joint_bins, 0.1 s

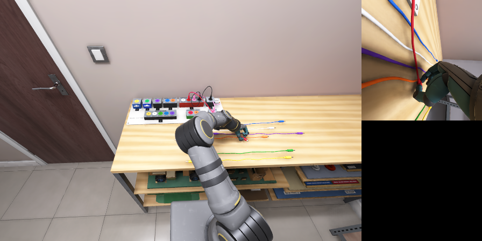R joints -34 57 -55 99 -12 35 44, 469 -207 4, -46 -40 -79, 66 -75 0, 1, tips 15 28 90, 15 48 92, 5 36 60. Torso joints 548. Base. Camera 20 156 645, 68 -3 -73, -4 -100 0

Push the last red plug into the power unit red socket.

128 128 128 128 128 128 128 0 128 128 128 128 128 128 128 128 127 128 128 128 128
